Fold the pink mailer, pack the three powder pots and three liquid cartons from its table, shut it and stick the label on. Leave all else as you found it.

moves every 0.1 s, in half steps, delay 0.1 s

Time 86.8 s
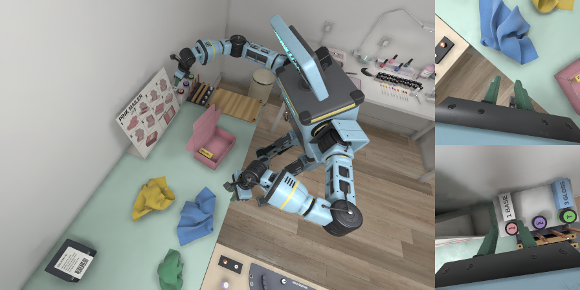C556 R453724523466593513536500593041e542673545 L531724337473596496485500599030e612669300

hold
hold
hold
hold
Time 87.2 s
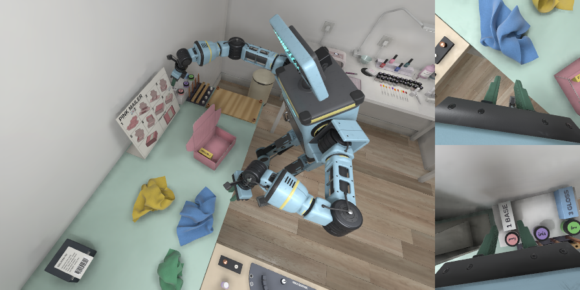C556 R449725525465593513536500593041e541674542 L531723337473596496485500599030e612669300

R489526503500500500513
R481552507
R479564508
R479558506
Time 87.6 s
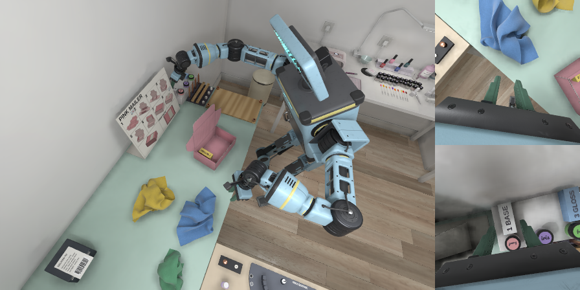C556 R447731525465593513536500593054e540677540 L532723337473596496485500599030e612669300

R484542506
R491526504
hold
R500504500
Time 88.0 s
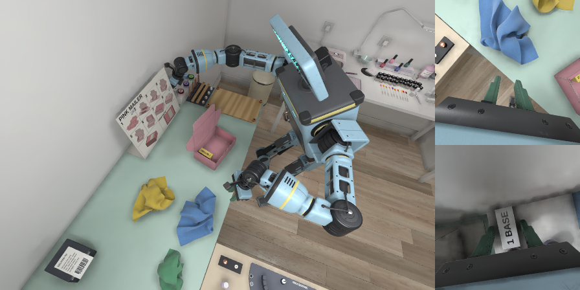C556 R444740527465593513536500593054e538682535 L531723337473596496485500599030e612669300

hold
hold
R500500500500500500475
hold
hold
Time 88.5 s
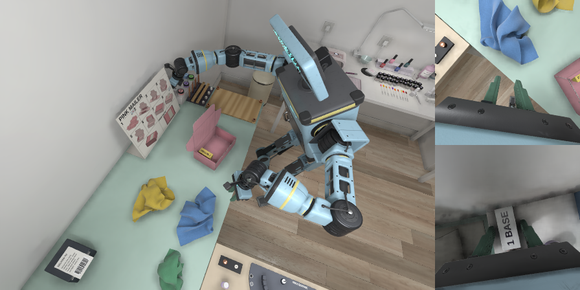C556 R444741527465593514536500593050e538682535 L531723337473596496485500599030e612669300

hold
hold
hold
R502476501500500500495
R505434497
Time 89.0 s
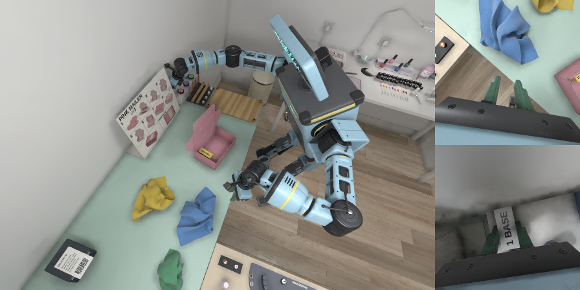C556 R444741527465593514536500593033e538682535 L531723337473596496485500599030e612669300

R520410487e509452528
R548418472e523452549
R572434461
R592454450499504498500
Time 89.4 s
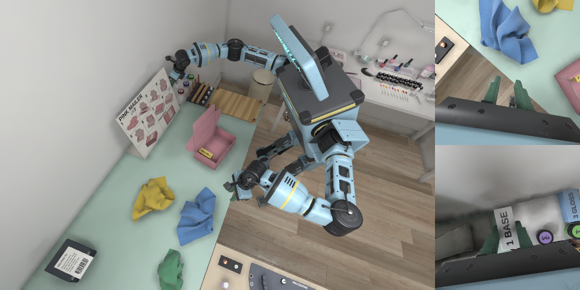C556 R449725524464592513536500593033e540674542 L531723337473596496485500599030e612669300

R602472442499506496500
R612490437497508495500e528490539
R617504434497510495500e523492530
R620508433498510493500e515498519
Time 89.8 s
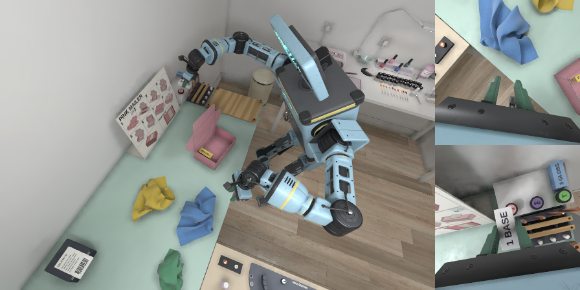C556 R470718511466593514539501592033e547670553 L531724337473596496485500599030e612669300

R620508433496508493500e509498511
R620512433496510493500
R620510433498510493500
R618508432498510493500
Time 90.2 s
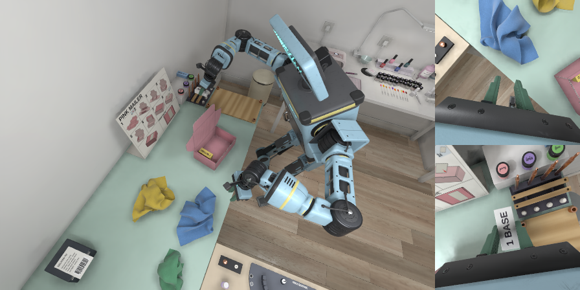C556 R496720497471595514546501589033e550670556 L531724337473596496485500599030e612669300

R618510431498510493500e479496473
R618510431498508493500e472492461
R614510425497508495500
R595512409497510495500
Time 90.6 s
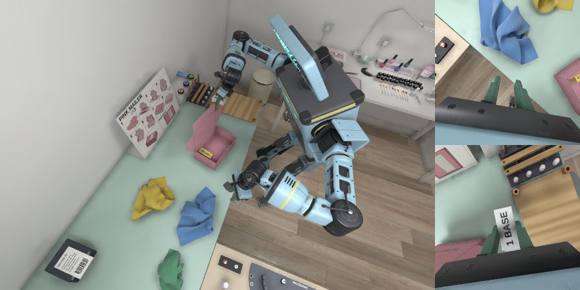C556 R522722483475596514552500586033e546669550 L531723337473596496485500599030e612669300

R567516393499508498500
R525518380502506501500e446504365
R485520375503504503500e458502365
R454518378503500505500
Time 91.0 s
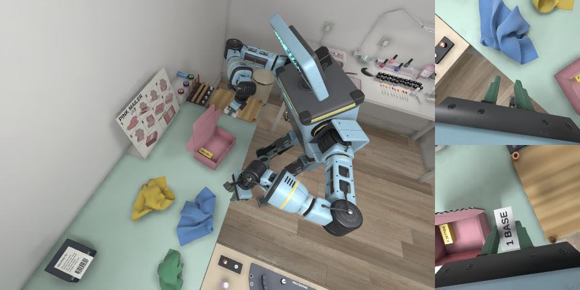C556 R536725461477596516557500582033e535670527 L531723337473596496485500599030e612669300

R439518382502498507500
R434518385504500509500
R432522390504500509500
R440538414502498507500e508516409
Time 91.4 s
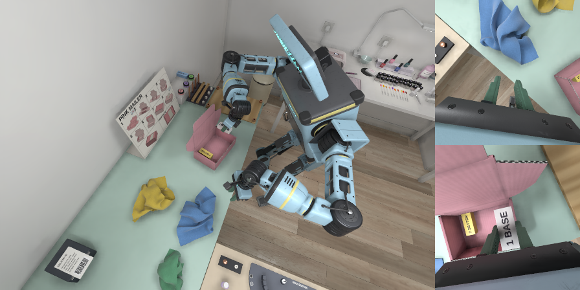C556 R524729435473594520557499582033e531672500 L531723337473596495485500599030e612669300

R450550444503498505500
R466538473
R484518489
R494506498
